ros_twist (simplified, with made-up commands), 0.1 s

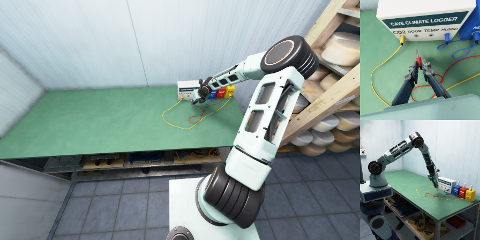R 651 -20 86, 47 15 -87, 26 -97 -2, 13. Base. Head -4 52. Camera -5 129 718, 61 -4 -79, -7 -100 0

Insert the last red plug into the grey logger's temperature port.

twist: {linear: {x: 0.073, y: -0.076, z: -0.056}, angular: {x: 0.03, y: -0.02, z: -0.59}}
gripper: {position: 0.000}
cmd_vel: {linear: {x: 0.000, y: 0.000}, angular: {z: 0.00}}
head: {pan: 0.00, tilt: 0.00}
